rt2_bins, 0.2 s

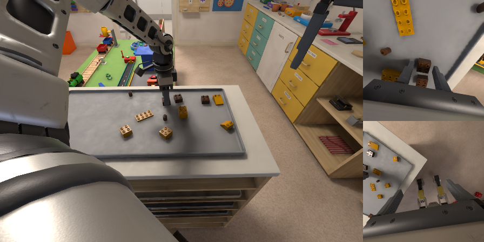R 404 8 317, 0 0 -100, 0 -100 0, 110. L 454 431 35, 0 0 -100, 62 79 0, 47. Base. Head 40 46. Camera 102 52 428, 53 45 -72, 64 -76 0

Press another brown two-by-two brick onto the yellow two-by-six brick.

0 128 128 128 128 128 128 0 128 128 121 128 128 128 145 128 128 128 128 128
